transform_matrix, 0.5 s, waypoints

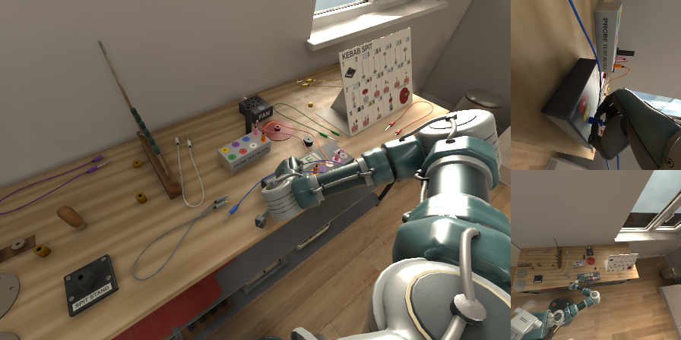R 429 -388 47, -5 -80 -59, 100 -6 1, 1, tips 17 36 106, 18 57 108, 7 45 63, -10 43 56, -22 42 51. Base. Camera 118 -43 597, 57 -33 -76, -51 -86 0
matrix: 0.041 0.998 -0.047 0.429 0.592 -0.062 -0.803 -0.388 -0.805 0.005 -0.594 0.047; gripper: 0.001; thumb: 0.017 0.036 0.106; index: 0.018 0.057 0.108; middle: 0.007 0.045 0.063; ring: -0.010 0.043 0.056; little: -0.022 0.042 0.051
base: 0.000 0.000 0.000

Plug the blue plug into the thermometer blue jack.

matrix: 0.027 0.998 -0.054 0.426 0.593 -0.060 -0.803 -0.387 -0.805 -0.010 -0.593 0.034; gripper: 0.000; thumb: 0.022 0.060 0.089; index: 0.025 0.033 0.088; ring: -0.011 0.043 0.056; little: -0.021 0.042 0.051
